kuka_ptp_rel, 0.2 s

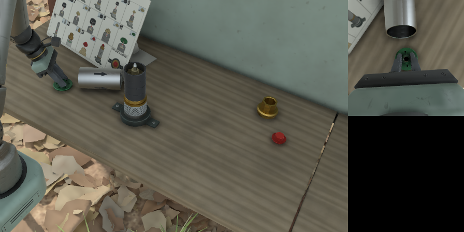R joints -19 40 18 116 -62 48 -35, 476 155 24, 25 -43 -87, -87 -50 0, 22. Torso joints 539. Base. Camera -305 -671 967, 63 31 -71, 50 -87 6

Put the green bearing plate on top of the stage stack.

GRIP(0.2)
